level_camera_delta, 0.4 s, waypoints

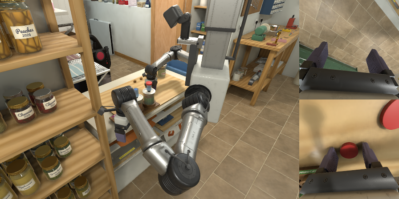R 14 725 1226, 0 100 0, 70 0 71, 60. L -97 533 557, 0 100 0, 32 0 95, 94. Base. Camera 756, 0 56 83, 100 0 0

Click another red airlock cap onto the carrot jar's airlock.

R500505501500501500468 L500500500 B500500500
